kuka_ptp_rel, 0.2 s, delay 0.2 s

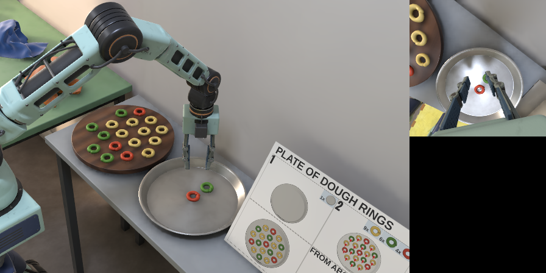R joints 22 51 18 87 -20 45 -44, 582 -102 81, 0 -1 -100, 74 -68 0, 46. Torso joints 368. Base. Camera -238 -874 1110, 57 52 -64, 71 -70 6

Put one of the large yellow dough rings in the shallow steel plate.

PTP_REL {A1 -4.51, A2 0.13, A3 0.42, A4 -0.07, A5 -0.37, A6 0.68, A7 2.25}
